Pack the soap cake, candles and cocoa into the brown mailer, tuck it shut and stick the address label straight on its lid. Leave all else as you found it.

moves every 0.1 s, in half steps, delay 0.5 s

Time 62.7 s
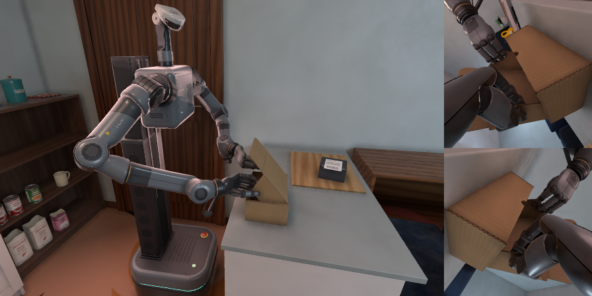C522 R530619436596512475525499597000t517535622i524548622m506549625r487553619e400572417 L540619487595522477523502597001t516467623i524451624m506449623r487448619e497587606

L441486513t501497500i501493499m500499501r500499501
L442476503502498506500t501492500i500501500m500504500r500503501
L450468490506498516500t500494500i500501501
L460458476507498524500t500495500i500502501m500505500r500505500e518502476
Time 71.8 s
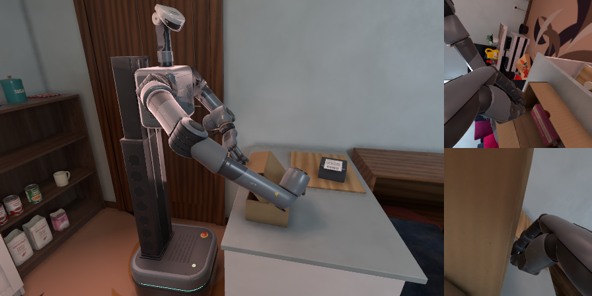C522 R569629444529592527522467592000t517540623i524552625m506550624r487551621e475557410 L517605467558579483529500596000t517457623i524445624m506449625r487451620e506588582

R500486500 L515514497
R502466499
R497450499
R486442500 L500502500
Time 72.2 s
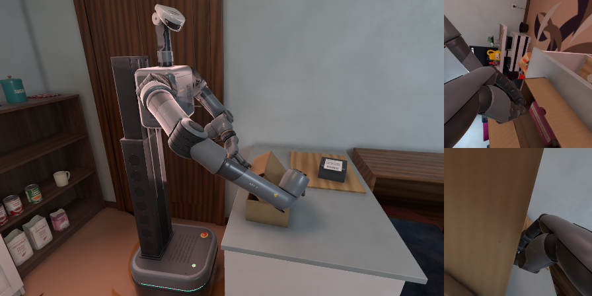C522 R569629444529592527522467592000t516541623i524552625m506551624r487551621e475558410 L520612466564574480530500595000t517457623i524445624m506449625r487450620e504589585

R467440501
R452440503
R445444503
R445444503
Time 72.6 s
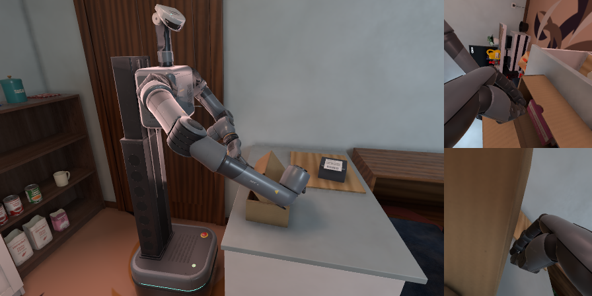C522 R569624444529592527522467592000t516541623i524552625m506551624r487551621e474556409 L522614466564574480530500595000t517457623i524445624m506449625r487450621e503589585

R449448503
R456456503
R472472502
hold
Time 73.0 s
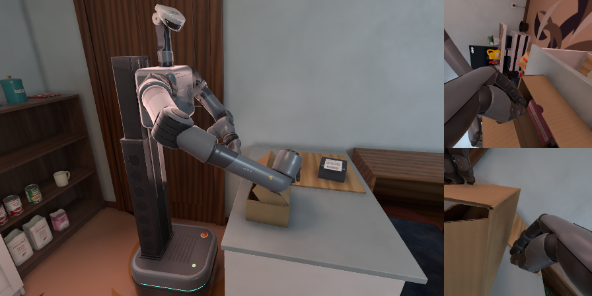C522 R561612445529592526522467592000t516541623i524552625m506551624r487551621e466547402 L522614466564574480530500595000t517457623i524445624m506449625r487450621e503589585

R500500500
hold
hold
R499502498 L500500500
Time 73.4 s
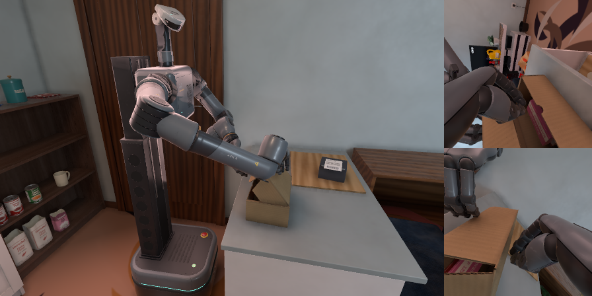C522 R551601445529592526522467592000t516541623i524552625m506551624r487551621e455538397 L522614466564574480530500595000t517457623i524445624m506449625r487450621e503589585

R498504497
R492508498 L506504498
R489510502 L512510497501502502500
R486512504 L513520498503500508500
R482514505 L512526499503500512500
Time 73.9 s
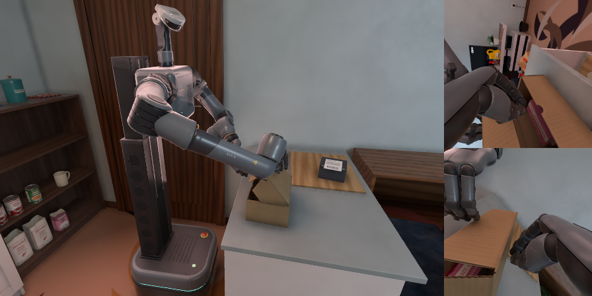C522 R550601445529592526521467592000t516541623i524552625m506551624r487551621e454537397 L522614466564574480530500595000t517457623i524445624m506449625r487450621e503589585

R480516506t501502499 L511524498506500516500
R478518507 L512516497506500516500
R480520506 L508506497506500516500
R480522506 L503500501504500514500
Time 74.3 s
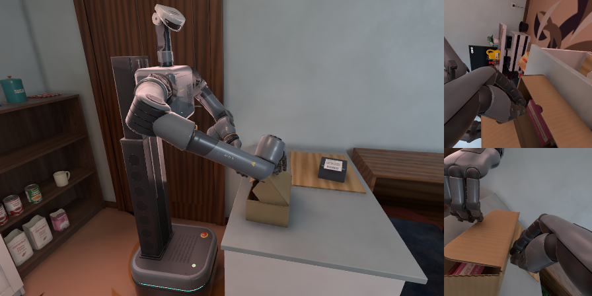C522 R549602445529592526521467592000t516541623i524552625m506551624r487551621e453537397 L523615465563575480530500595000t517457623i524445624m506449625r487450620e504589585

R481522508 L498494501504500514500
R481522508 L495494503504500514500
R483522507 L494496502502500511500
R484524506 L494498502
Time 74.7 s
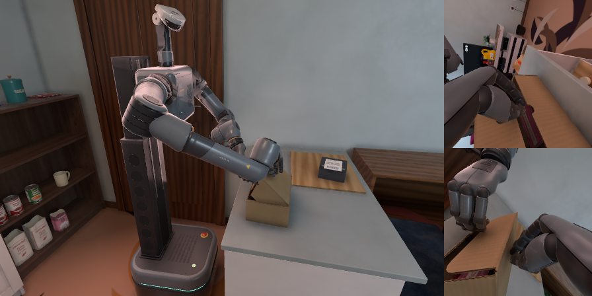C522 R546605446529592526522467592000t517541623i524552625m506550624r487551621e451537396 L524620465555581482530500595000t517457623i524445624m506449625r487450621e505588583

R484526506501500502500 L492496503
R486526504 L486494504r500499500
R488524503 L472492509
R489520502t502513495i499492497m500497498 L465490512
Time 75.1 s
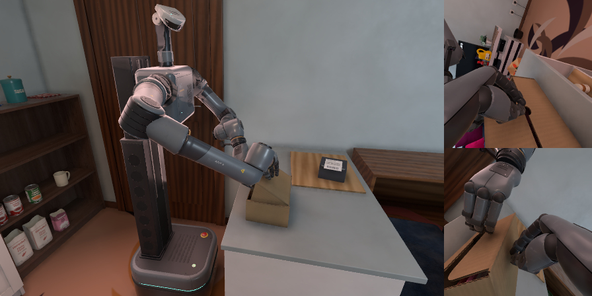C522 R543609447529592526522467592000t517541623i524552624m506550624r487551621e449538396 L523621465547587485531500595000t517457623i524445624m506449625r487450621e508586582

R492514503t504523490i499486494m500493497 L463490513
R497506502t505528486i499483492m500492496 L468490509
Rt505526487m500492496 L482494505
Rt505525487 L494498502
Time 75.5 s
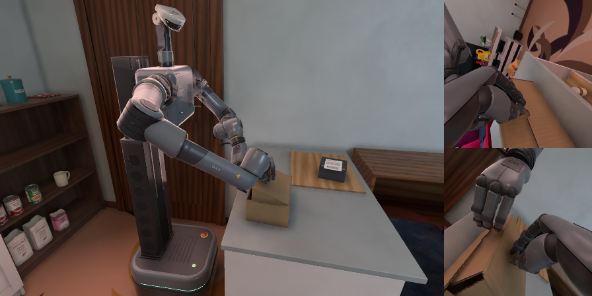C522 R540613448529592527522467592000t516541623i524552624m506550624r487551621e448540396 L521620466545588486530500595000t517457623i524445624m506449625r487449621e507586583

hold
hold
Le493504497
Le478518496
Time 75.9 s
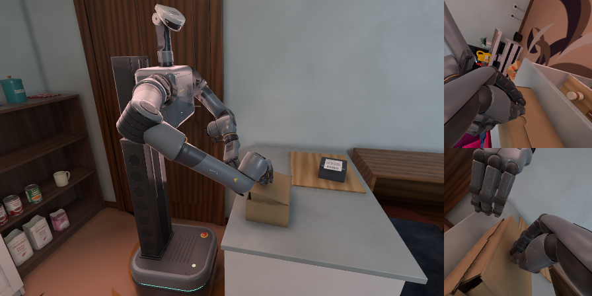C522 R538616449529592527522467592000t516544622i524551624m506550624r487551621e448541396 L514618468545588485530500595000t517457623i524445624m506449625r487449621e505588585

Rt504518492i499487495m500494497 Le466528492
R498506501t502510495i499492497m500497498 L505496504495498503500t501498499m500500499r500499500e463526503
R492518503t501502499i500497499m500499500 L522486512479494512500t500505500i500496500m500494500r499493501e466518532
R489528505t501498500i500500499m500501500 L544478519463490520500t500515500i501489500m500483502r499487501
R492530506t500498500i500500499 L564476527455486526500t500518501i501489501m500487501r499483500
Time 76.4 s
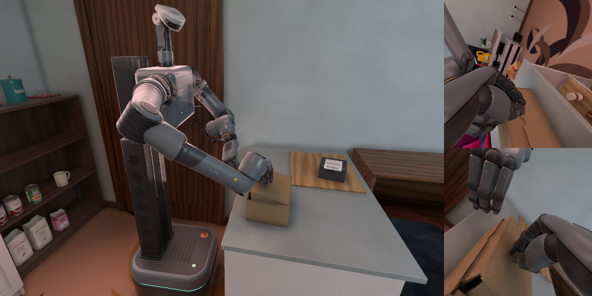C522 R538616449529592527522467592000t516545622i524551624m506550624r487551621e448541396 L513617469545588486530500595000t517457623i524445624m506449625r487449621e505588585

R495526503t502507497i500495498m500498499 L580476533450486526500t500515500i501489500m500488499r499489499
R497520502t503519492i499488495m500494497 L595480538448486527500t500508500r499493499
R498512501t505526487i499483493m500492496 L602486540450486526500r500497500
L598490538455488523500i500498500m500498500
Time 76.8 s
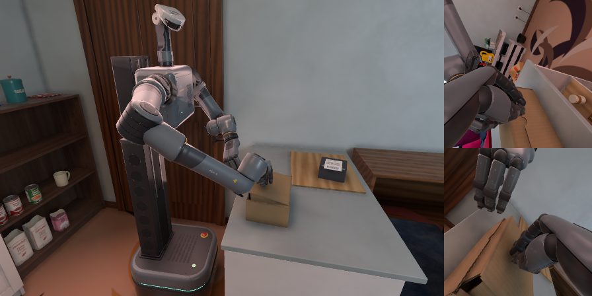C522 R538618449529592527522467592000t516543622i524552625m506550624r487551621e447541396 L515616469542589480528508596000t517458623i524445624m506447624r487447621e497593587

Ri499484492 L589492532460490519500e568418548
R501496502 L578492527466490518500
R500490500t505524489i499484492m500491496 L575496527473488513500e605356514
R502484499 L574498528477488513500
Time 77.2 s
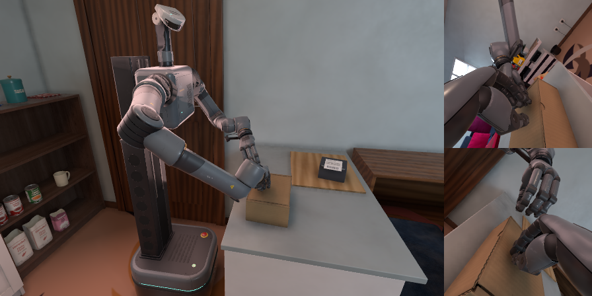C522 R536623449529592527522467592000t516543621i524552624m506551624r487551621e447544397 L531611475528584453513545588027t517475623i525432625m506432624r485431621e494592601

R500482500m500491495 L560498525477492513500
R502480492 L565500526482484509500
R508476473 L589504532489466505500e482532502
R517476450t505520489i499485493m500492496 L607508537494452502500e468556502
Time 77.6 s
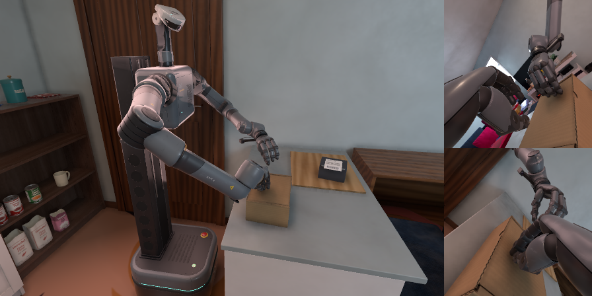C522 R536623450529592526522467592000t515545621i524551624m506551624r487551621e447545397 L549609481520570432498570571030t517476623i526430624m506430624r485430621e508574611

R524476428t503513493i499489495m500495497 L607512537498446501500e472552494
R529476413t502505497i500494498m500497499 L603514535501444502500e497524481
R531476407t501497500i500499500m500500499 L600516531501442502500
R529478413t500496500i500500501m500501500 L595522528503440501500
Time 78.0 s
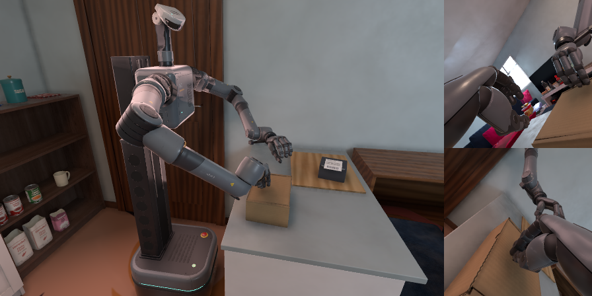C522 R536620449529592526522467592000t515546621i524551624m506551625r487551621e447542396 L564609487522561424485580559030t517477623i526430624m506430624r485430621e518560609

R524482431 L588528523503440501500e516516441
R517486453 L570532518504442502500
R506494477i500499499 L549532513502450503500
R501498494m500499500 L532522508503462501500
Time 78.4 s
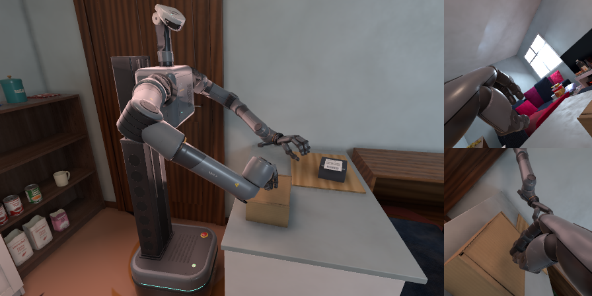C522 R541614435529592527522467592000t515545621i524552624m506551625r487551621e448540396 L589611496549559436463581546030t517477623i526430624m506430624r485430621e514568608

Rt501505499i500497499m500498500 L514512503502480499500
Rt501501500i500499500m500499500
hold
Ri500499499
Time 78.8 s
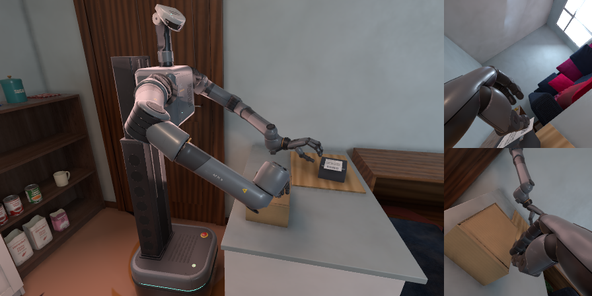C522 R546610419529592527522466592000t515541621i524552626m506552625r487551621e452541397 L608617502570561463446579528030t517477623i526430624m506430624r485430621e517571596

Rt500501500
hold
Rm500499499 L499500498
Rt501502500 L499500498
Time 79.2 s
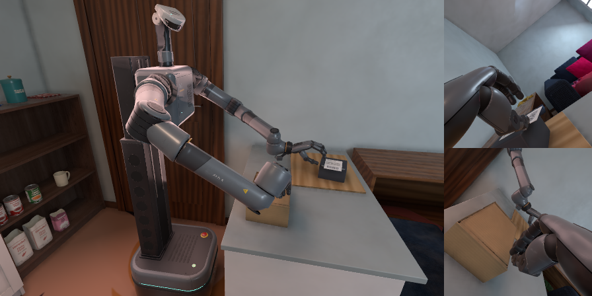C522 R546610419529592527522466592000t515541621i524552625m506552625r487551621e453541397 L613620504575561476442579518030t517477623i526430624m506430624r485430621e517573589

hold
hold
Ri500498499m500498499 L503516498
L509530496t500497500i500502500m500502500r500503500
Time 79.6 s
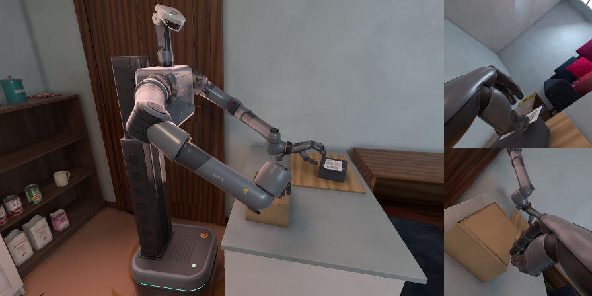C522 R546610419529592527522466592000t516541622i524552625m506552625r487551621e453541397 L613620504575561476442579519030t517477623i526430624m506430624r485430621e517574589

L514538493i500501500m500501500
Rm500498500 L521534491t501493499i500503500m500502500
L523524492t500499500i500499500m500499500
L524512493t500496500i500502500m500501500r500504500
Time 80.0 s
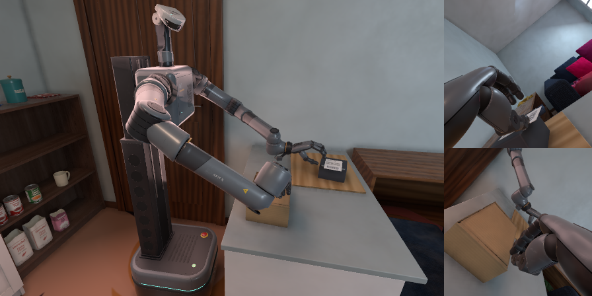C522 R546610419529592527522467592000t516542622i524552625m506552625r487551621e453541397 L613620503575561476442579519030t517477623i526430624m506430624r485430621e517574589

Ri500497500 L521502496t500501500m500502500r500502500
L514500496t500497500i500504500m500505500r500505500
Rt501502500 Lt500497500i500504500r500505500
Li500504500m500505500
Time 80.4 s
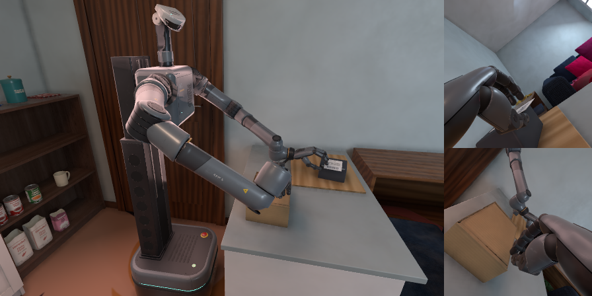C522 R546610419529592527522467592000t516541622i524552624m506551625r487551621e453541397 L617628502575561476442579519024t517472623i525432624m506431624r486432621e517576582

Ri500498499m500499499 Lt500497500i500504500m500505500r500505500
L501500502t500497500i500504500m500505500r500505500
Lt500497500i500505500m500505500r500505500
Lt500497500i500505500m500505500r500505500
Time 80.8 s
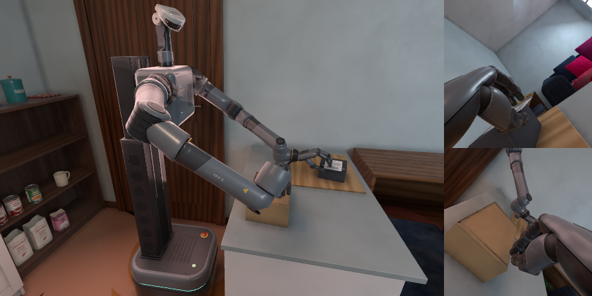C522 R546610419529592527522467592000t516541622i524552625m506551625r487551621e453541397 L621629501575561476442579519020t517471623i525434625m506434624r486436621e517576575

Lt500497500i500505500m500505500r500505500
Lt500497500i500505500m500505500
Lt500496500i500505500m500501500
L500500500t500498499i500501499m500501499
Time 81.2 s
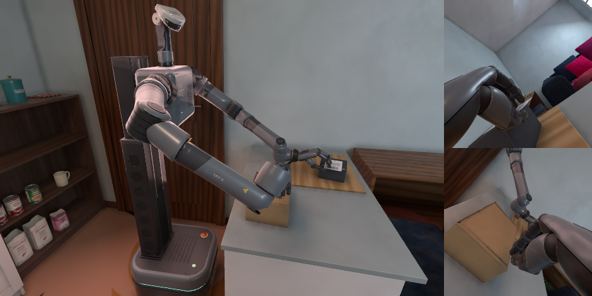C522 R546610419529592527522467592000t516541623i524552625m506551625r487551621e453541397 L621629501575561476442579519010t517467623i525439625m506440624r486443621e517575575

Lt500494498i500503498m500502498r500502499
Lt501490496i500505497m500504498r500503499
Lt501489496
Li500505498r500504498
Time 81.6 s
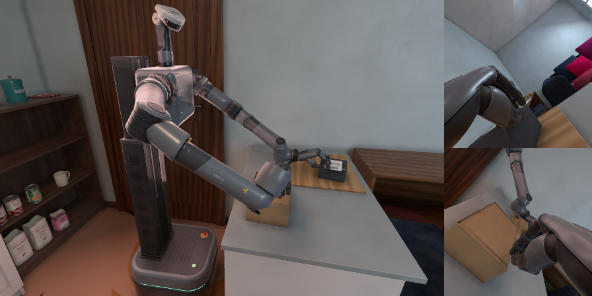C522 R546610419529592527522467592000t516541623i524552625m506551625r487551621e453541397 L621629501575561476442579519003t517464624i524445625m506445625r487447621e517575575

L500500500
L501484504
L503464508
L504446509t501493498i500506498m500503499r500502499
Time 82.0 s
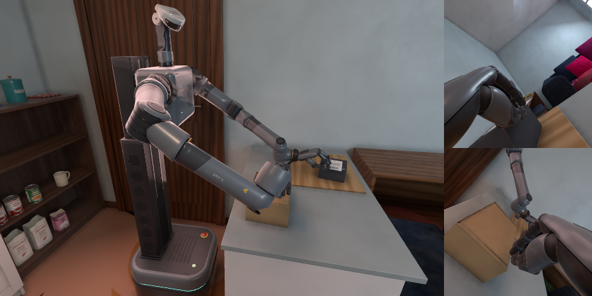C522 R546610419529592527522466592000t516541623i524552625m506551625r487551621e453541397 L621629501576561476442579519000t517461622i524446624m506445624r487447621e517575575

L503434512e516470542
L503430512
L505436511
L498448504497510499500
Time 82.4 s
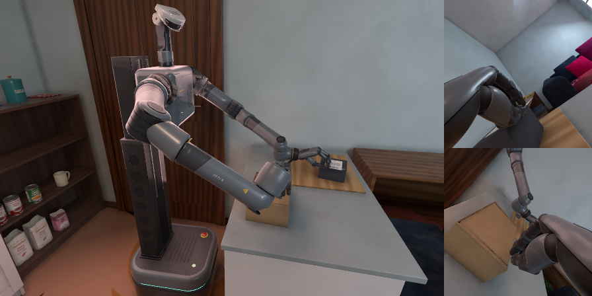C522 R546610419529592527522466592000t516541623i524552625m506551625r487551621e453541397 L621626501575561476442579519000t517460622i524446624m506447624r487449620e518575576

L482458495496522498500
L453474481495538496500
L428486464494550494500
L407492451491554494500
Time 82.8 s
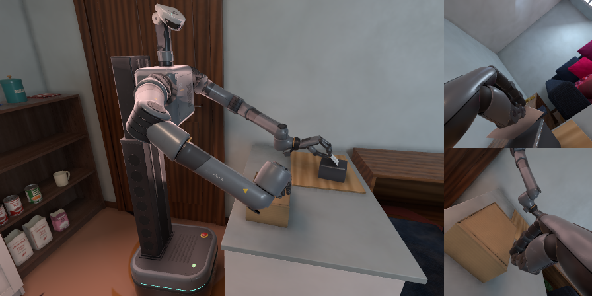C522 R546610419529592527522466592000t516541623i524552625m506551625r487551621e453541397 L622613504575561476442579519000t517460622i524446624m506447624r487449620e521570585

L393496441491554494500
L388500437491552494500
L390500436493550493500e471538503
L392500435494548494500e498506497
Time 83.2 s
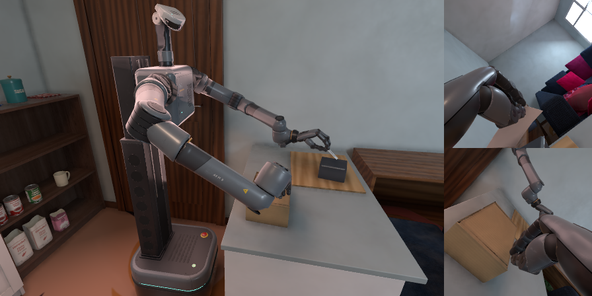C522 R546610419529592527522466592000t516541623i524552625m506551625r487551621e453541397 L615605500570559459448581528000t517460622i524446624m506447624r487449620e521566594

L388500433492548496500e522478490
L388504433491548494500e537462476
L391506434491550494500e543458459
L393506434491554494500e542460441
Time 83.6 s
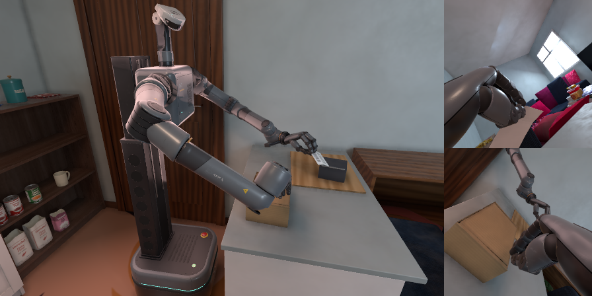C522 R546610419529592527522466592000t516541623i524552625m506551625r487551621e453541397 L592604487551552432465585539000t517460622i524446624m506447624r487449620e514573601

L401510439491554494500e538466424
L419512448491552494500
R500500500 L443518466493546493500
L463530488495528496500
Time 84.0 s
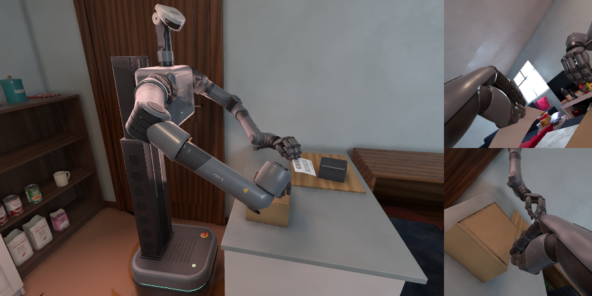C522 R546610419529592527522467592000t516541623i524552625m506551625r487551621e453541397 L567604472526547415484588544000t517460622i524446624m506447624r487449620e516571598

L477540508
L480542521500502500500t502492498i499507498r500500501
L481536522
L483532521
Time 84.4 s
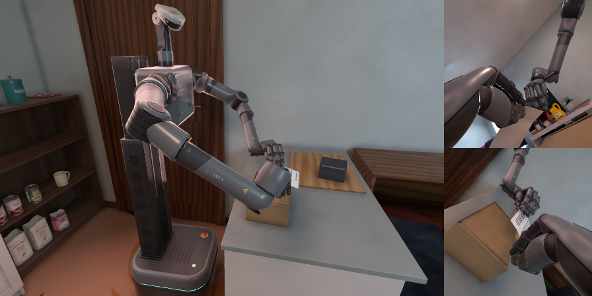C522 R546610419529592527522467592000t516541623i524552625m506551625r487551621e453541397 L547606460494540409504592540000t517460622i524446624m506447624r487449620e524564584

L485524517t502491497m500503499r500503499
L491514511
hold
L500500500
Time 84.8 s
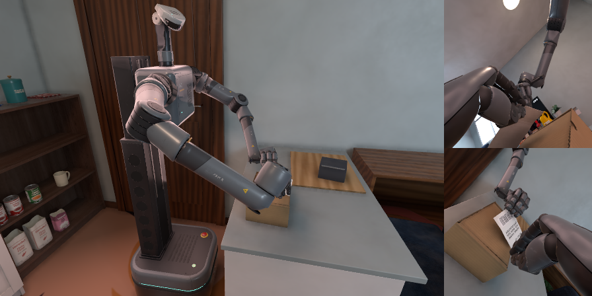C522 R546610419529592527522467592000t516541623i524552625m506551625r487551621e453541397 L541614462487539409509592538000t517460622i524447624m506447624r487449621e523566579

hold
R501500504 L500500500
R508500526500500507500 L500502507
R514498553499500517500 L500502514
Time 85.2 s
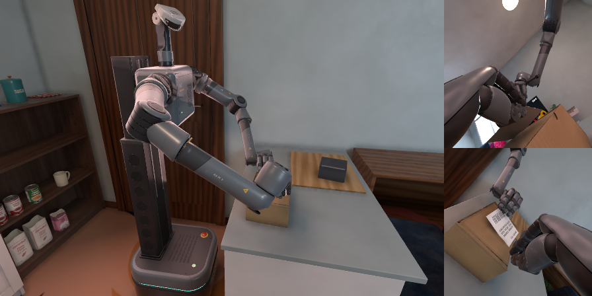C522 R546610419529592527522466592000t516541623i524552625m506551625r487551621e453541397 L538618465487539409509592538000t517460623i524447624m506448624r487450621e521569581

R521498582501500526500e540494509 L501502516
R527498602502500532500e556496515 L503504515
R529500608501500533500 L501504509
R527502602501500533500 Lt501490497i499508497
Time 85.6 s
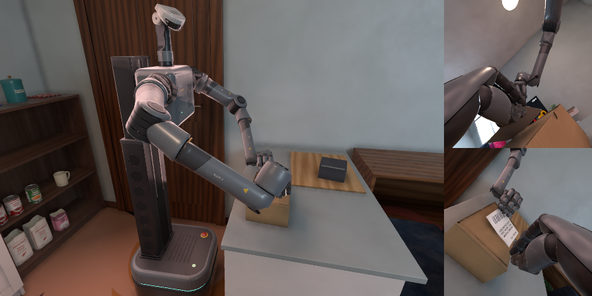C522 R547610419528592527522467592000t516541623i524552625m506551625r487551621e453541397 L538618465487539409509592538000t517460623i524447624m506448624r487450621e521569581

R521510582501500526500
R513520559501500519500
R506528530
R502534511
